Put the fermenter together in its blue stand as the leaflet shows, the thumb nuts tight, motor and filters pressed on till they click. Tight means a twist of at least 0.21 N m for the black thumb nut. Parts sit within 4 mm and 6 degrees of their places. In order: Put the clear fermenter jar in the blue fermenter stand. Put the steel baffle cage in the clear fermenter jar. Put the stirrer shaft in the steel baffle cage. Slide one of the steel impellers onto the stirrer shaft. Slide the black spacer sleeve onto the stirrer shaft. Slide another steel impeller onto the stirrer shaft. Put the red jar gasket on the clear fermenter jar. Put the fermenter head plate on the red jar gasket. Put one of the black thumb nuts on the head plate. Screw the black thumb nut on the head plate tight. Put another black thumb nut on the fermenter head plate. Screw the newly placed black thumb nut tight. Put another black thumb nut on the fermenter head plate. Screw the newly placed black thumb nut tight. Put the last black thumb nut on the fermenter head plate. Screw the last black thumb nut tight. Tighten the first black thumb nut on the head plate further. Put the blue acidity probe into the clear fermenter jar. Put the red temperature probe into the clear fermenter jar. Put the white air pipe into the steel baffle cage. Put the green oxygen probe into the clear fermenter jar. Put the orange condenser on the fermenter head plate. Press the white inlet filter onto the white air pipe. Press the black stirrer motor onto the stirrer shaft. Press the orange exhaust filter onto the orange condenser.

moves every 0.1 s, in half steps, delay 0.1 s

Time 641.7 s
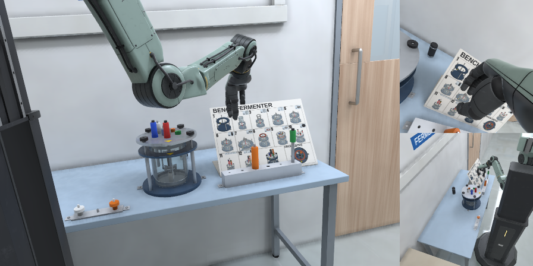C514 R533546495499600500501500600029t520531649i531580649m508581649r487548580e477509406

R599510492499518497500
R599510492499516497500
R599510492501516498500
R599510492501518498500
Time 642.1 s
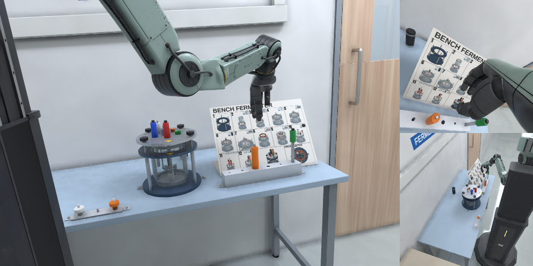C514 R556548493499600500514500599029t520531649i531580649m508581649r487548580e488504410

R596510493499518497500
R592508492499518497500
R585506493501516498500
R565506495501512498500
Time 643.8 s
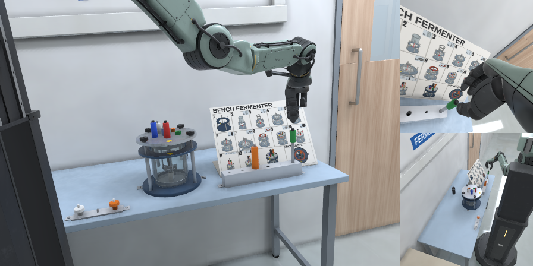C514 R585552491500600500531500595029t520531649i531580649m508581649r487548580e507490415

R501556498
R502554501
R500546500
R498536499498502499500
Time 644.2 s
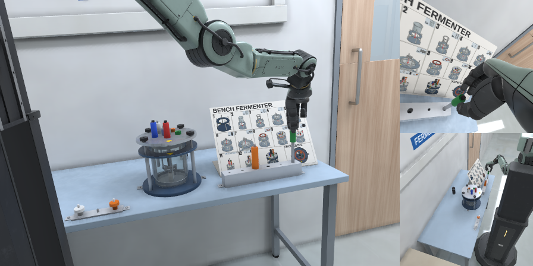C514 R585563491500600500531500595029t520531649i531580649m508581649r487548580e509487416

R499520497
R500504500500500500500
hold
hold
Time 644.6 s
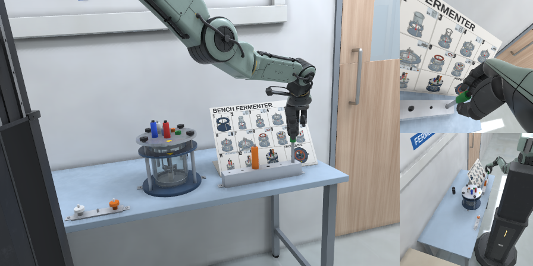C514 R585568491500600500532501595029t520531649i531580649m508581649r487548580e510486417

Rt500503499m500499500
R500500500t500506500i500497501m500496501
hold
Rt500504500i500496500m500495500
Rt500505500i500494500m500494500
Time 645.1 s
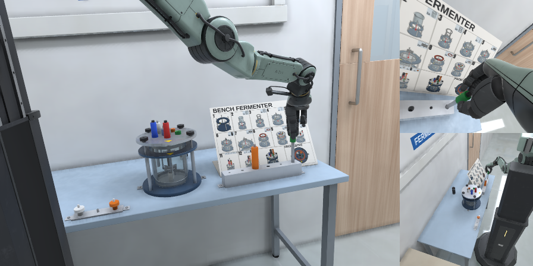C514 R585568491500600500532500595022t520536649i531578650m508578650r487548580e511486417

Rt500505500i500494500m500494500
Rt500505500i500494500m500495500
Rt500504499i499497499m500498499
Rt501512496i499495498m500495497r500500498
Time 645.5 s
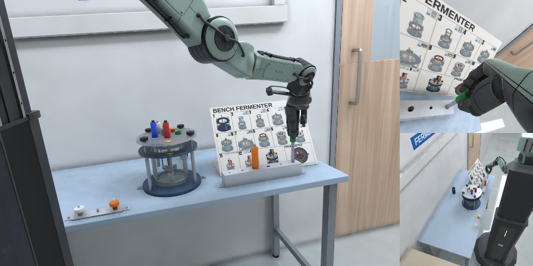C514 R585568491500600500532500595014t520539650i531573651m508572651r487548580e511486417

Rt502520493i498492497m500492496r500500496
Rt502521492i498490496m500491495
Rt502521493i498489496m500490496r500500496
Rr500500497
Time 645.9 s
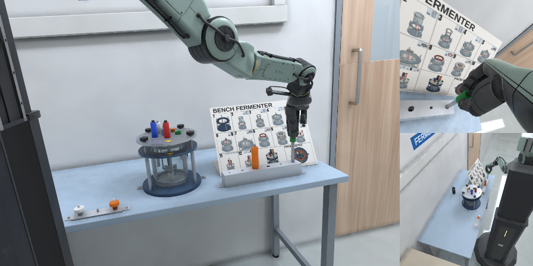C514 R585568491500600500532501595012t520541648i531573650m508572650r487548576e511486417

Rr500500497
Rm499490496r500501497
hold
Rt502520493r500501497
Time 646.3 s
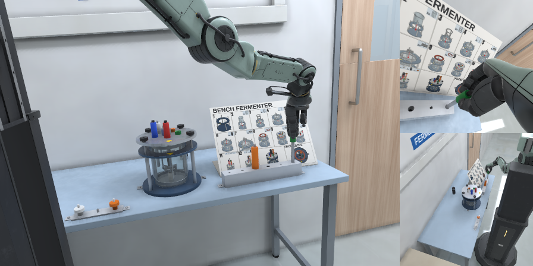C514 R585568491500600500532500595011t520541648i531573650m508572650r487549572e511486417

hold
R500496500r500501497
R500482500
R500466500
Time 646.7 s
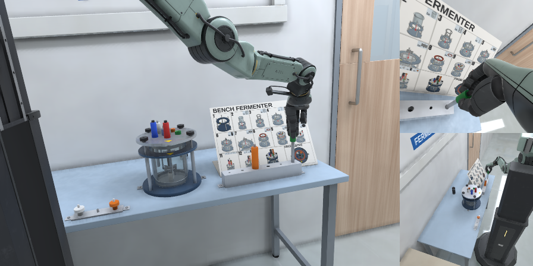C514 R585567491500600500532501595011t520541648i531572650m508571650r487550569e511486417

R500444500r500502499
R496428500
R478432499
R459444500
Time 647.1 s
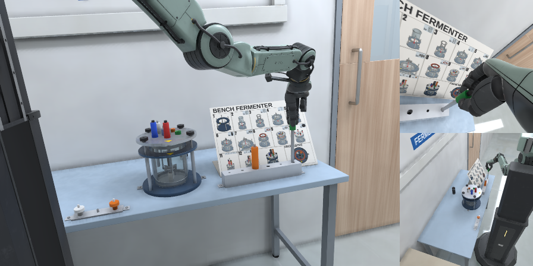C514 R584554491500600500532500595011t520541648i531572650m508571650r487552567e507489415

R442452501
R427456502
R416460503
R407460502
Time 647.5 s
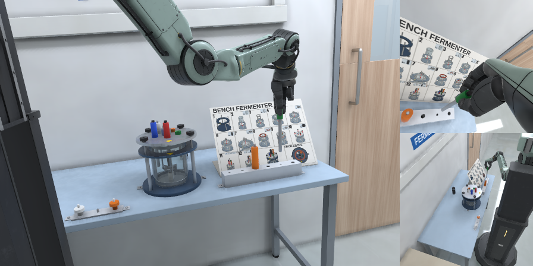C514 R570544491501600500532500595011t520541648i531572650m508571650r487552567e497498412

R405458501
R405456501
R404458503
R402460502
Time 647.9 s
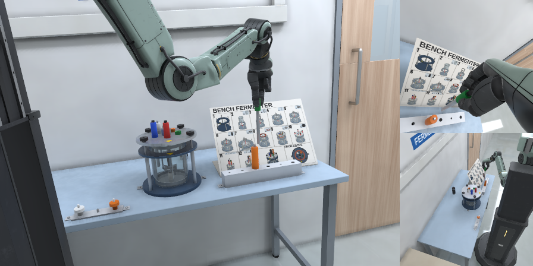C514 R550534491501600500532500595011t520541648i531572650m508571650r487552567e484506408

R402460502
R402460502
R402462502
R402462502
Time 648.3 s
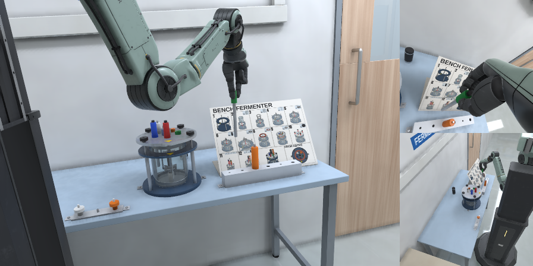C514 R528525491501600500532500595011t520541648i531572650m508571650r487552567e474510405

R400464503
R400468503
R400470503
R398474502
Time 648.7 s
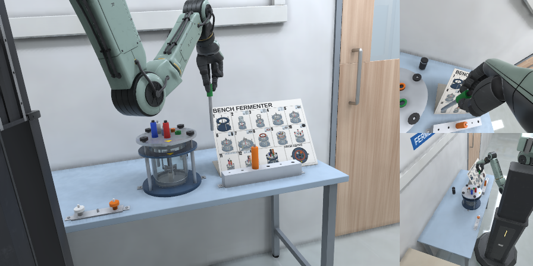C514 R506517491501600500532500595011t520541648i531572650m508571650r487552567e465513404

R398478502
R402484502
R413490503
R435494502
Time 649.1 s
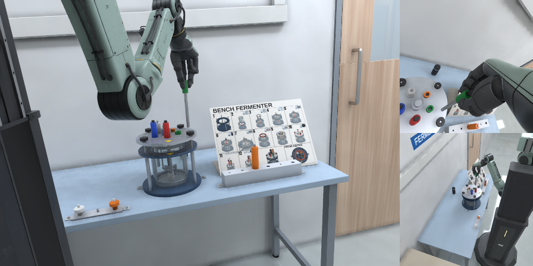C514 R484513491500600500532500595011t520541648i531572650m508571650r487552567e458514402

R456498500
R479500500
hold
hold
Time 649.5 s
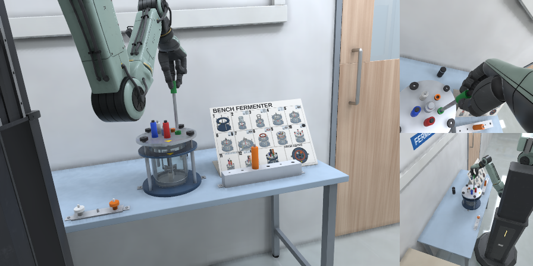C514 R476512491500600500532500595011t520541648i531572650m508571650r487552567e454515401

R501508498503498499500
R499518495
R499518495503500499500
R499518497
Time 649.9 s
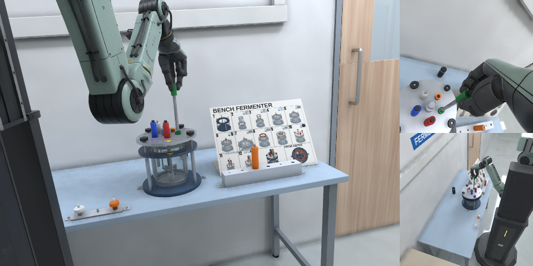C514 R476515490500600501531499595011t520541648i531572650m508571650r487552567e454515399

R500518500
R502518501
R500510500
hold
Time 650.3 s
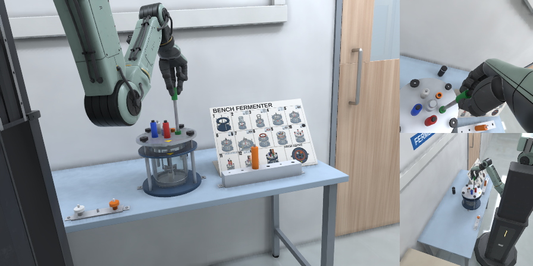C514 R476519490500600501531499595011t520541648i531572650m508571650r487552567e453516395

hold
R500500500
R500504500
R500520500
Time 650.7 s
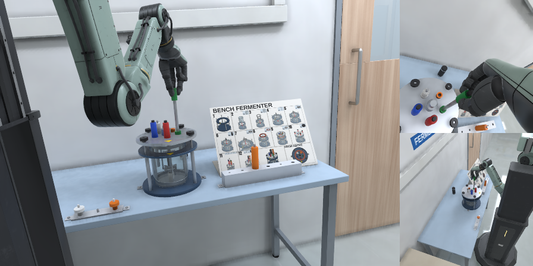C514 R476519490501600501531498595011t520541648i531572650m508571650r487552567e453516395

R500538500
R500556500
R501566498
R501570498
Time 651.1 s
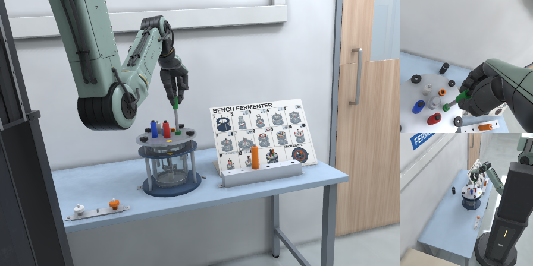C514 R476529491500600501531499595011t520541648i531572650m508571650r487552567e451517390

R500570500
R498564499
R498552499
R499538497
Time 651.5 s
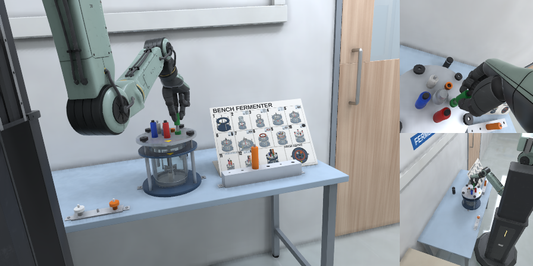C514 R476544490500600501531499595011t520541648i531572650m508571650r487552567e449517383

R500526500
R500514500
hold
hold
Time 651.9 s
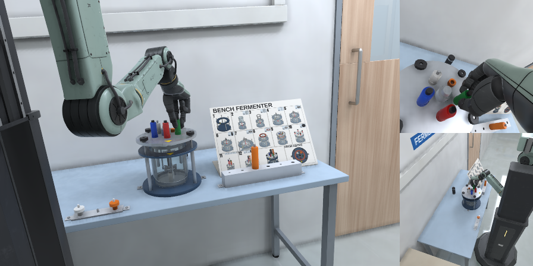C514 R476548490501600501531498595011t520541648i531572650m508571650r487552567e449517380

Rt501510497i499494498m500495498
Rt500499500i500499500m500499500
Ri500501500m500501500
hold
Rt500500499i500501500m500501500
Rt500499500i500501500m500501500
Rt500495500i500505500m500506500r500500501
Rt500492500i499508499m500509499r500498505
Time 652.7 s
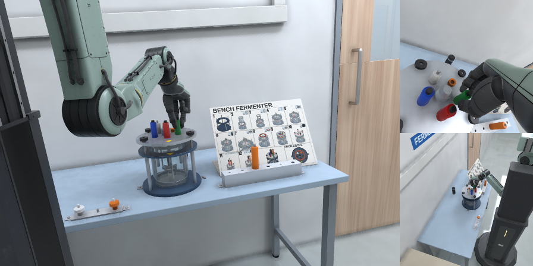C514 R476549490501600501531498595016t520539648i531575650m508573650r487552567e449517380

Rt500494500r500499506
Ri500502500m500503500r500499506
Rm500499500r500499506
Rr500498505
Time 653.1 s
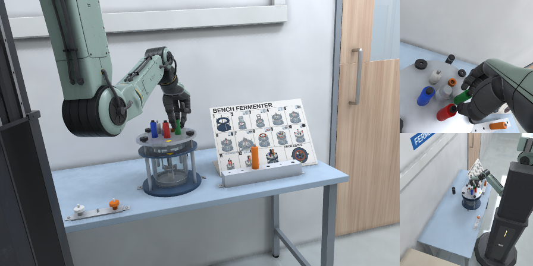C514 R476549490500600501531499595030t520532648i531582649m508582649r487551573e449517380

Ri500499500m500499500r500498505
hold
R500488500
R500466500
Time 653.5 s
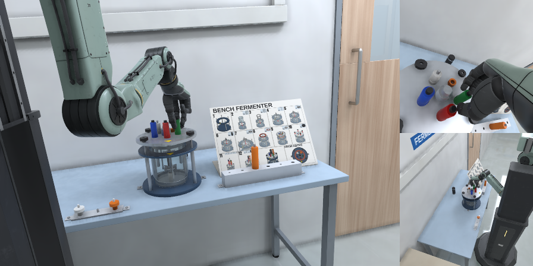C514 R476549490501600501531498595029t519532648i531580650m508580649r487548579e449517380

R507450499
R522442498
R546462496
R574502491
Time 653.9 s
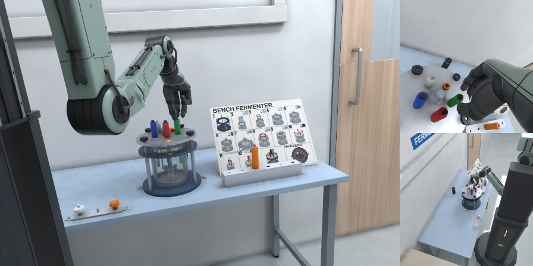C514 R478539490501600502531498595029t519532648i531580650m508580649r487548580e450517384

R591530490
R598538489
R596538488
R595536490498500499500
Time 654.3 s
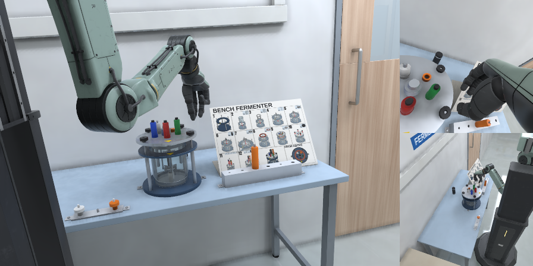C514 R497543488500600501531499595029t520532648i531580650m508580649r487548580e453517387

R595536490
R596536488
R596538488
R595536490
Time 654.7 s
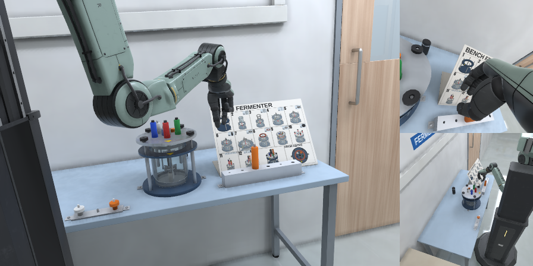C514 R518551486499600500531500595029t520532648i531580650m508580649r487548580e460516392

R591534490
R587532489498502499500
R574528491
R554520494
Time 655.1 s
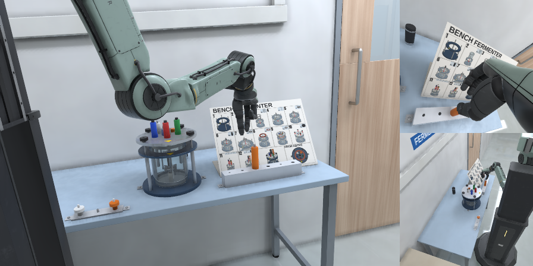C514 R539559484499600500531500595029t520532648i531580650m508580649r487548580e471513397

R530512496
R511504497
hold
hold
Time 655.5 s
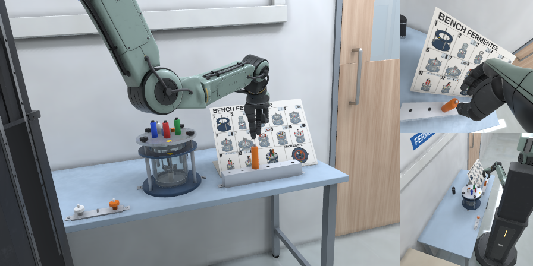C514 R547562483499600500531501595029t520532648i531580650m508580649r487548580e475511399

hold
R501516503t500498500i500502500m500502500
R499532502
R497542501
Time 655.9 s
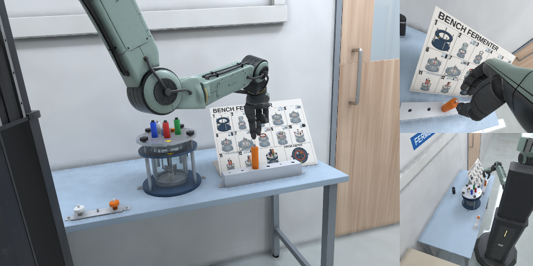C514 R547563483500600500532500595030t519531648i531581650m508581649r487548580e475511399

R500546500
R500546500
R500542500
R500534500
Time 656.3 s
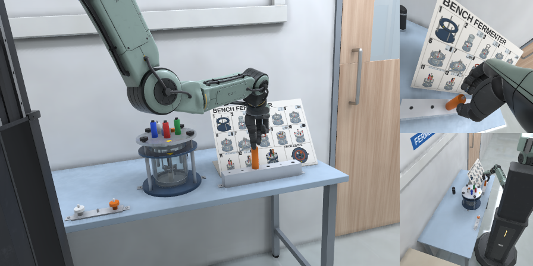C514 R547573483500600499532501595033t519530648i531582650m508582649r487548580e475511400

R500524500
R500512500
hold
hold
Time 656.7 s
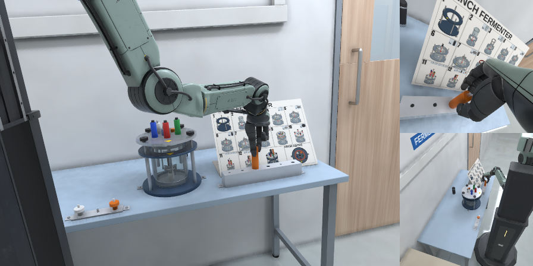C514 R547579483500600500532500595033t519530648i531582650m508582649r487548580e476511400

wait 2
Rt500503500i500497500m500497500
Rt500505500i500495500m500496500
Rm500496500
Rt500504500i500495500m500496500
Rt500504500i500495500m500496500
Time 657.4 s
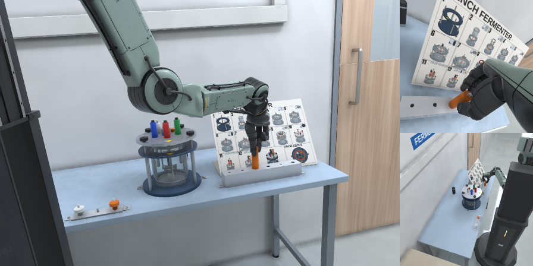C514 R547579483500600500532500595025t519534648i531578650m508579650r487548580e476511400

Ri500495500m500496500
Rt500499500i500498500m500496500
Ri500501500m500496500
Rt500505499i499497499m500499499
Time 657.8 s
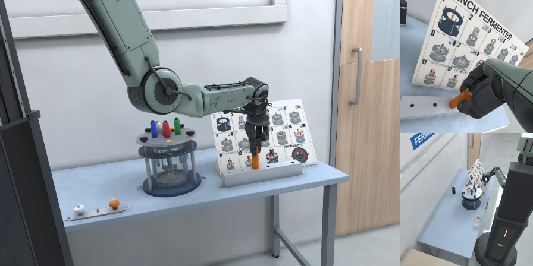C514 R547579483500600500532500595020t519535649i531574650m508574650r487548580e476511400

Rt501516496i499493498m500496498r500500497
Rt501517496i499492498r500500496
Rt502517495i499492497m500494497
Rt502517495i498491497m500493497r500500496
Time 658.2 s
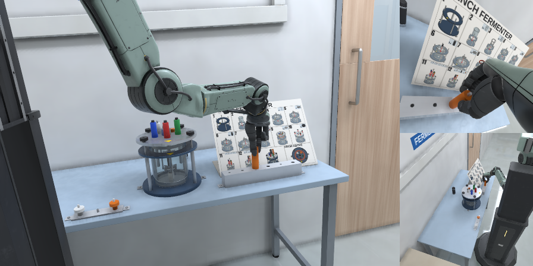C514 R547579483500600500532500595017t519537648i531573650m508574649r487548577e476511400

Ri498490497m500492497
Rr500500497
Rr500501497
hold
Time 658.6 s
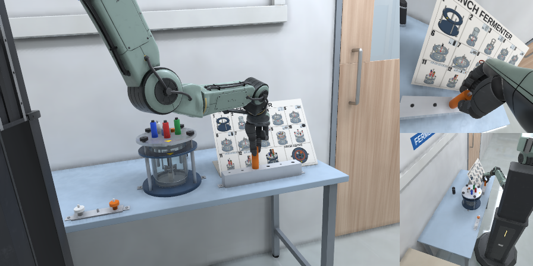C514 R547579483500600500532500595016t519537648i531573650m508574649r487548573e476511400

Rt502517495r500501497
hold
Rr500501497
R500492500
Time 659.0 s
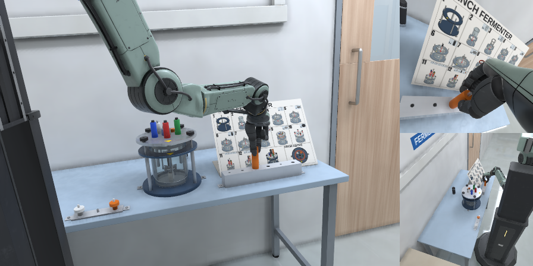C514 R547579483500600500532500595016t519537648i531573650m508574649r487550570e476511400

R500478500
R498458499r500502499
R496438500
R476430505t503520494i498489497m499491496
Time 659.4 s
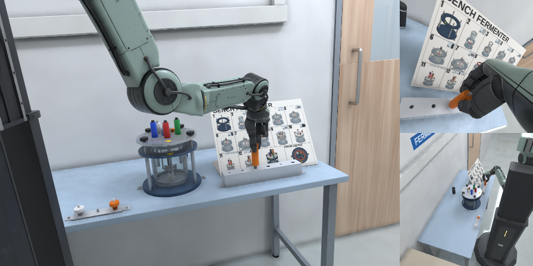C514 R547574483500600500532500595016t519537648i531573650m508574649r487551568e475511399

R448434514t503522493i498488496m499490496
R429440519t503525491i498487495m499489495
R421444522
R419444521t503524492
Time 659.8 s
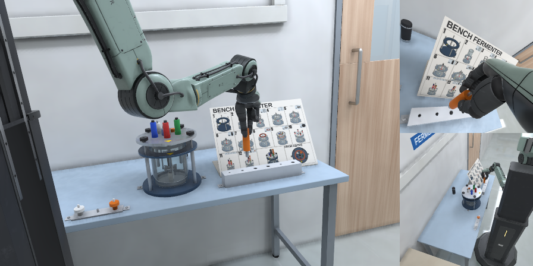C514 R537559486500600500532500595016t519538648i531572650m508573649r487552567e469513397

R419446521i497487496
R421446522
R421446522
R421444522
